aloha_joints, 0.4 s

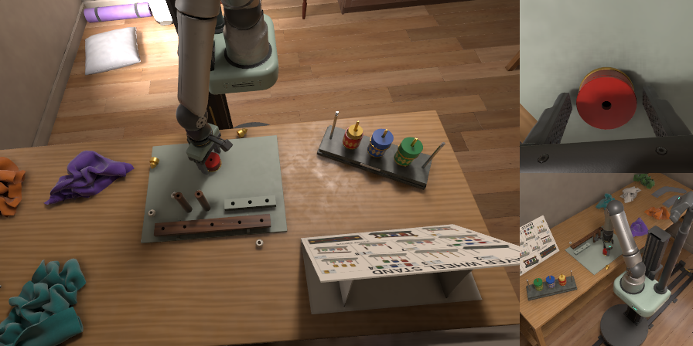R joints 94 34 -19 127 29 23 -109, -100 -371 31, 0 0 -100, -46 -89 0, 72. Torso joints 510. Base. Camera 78 -856 833, -3 47 -88, 100 -6 -6
[1.648, 0.597, -0.327, 2.220, 0.498, 0.393, -1.906, 0.66, 0.510, 0.000, 0.000, 0.000]

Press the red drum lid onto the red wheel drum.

[1.661, 0.610, -0.312, 2.218, 0.507, 0.378, -1.916, 0.66, 0.510, 0.000, 0.000, 0.000]
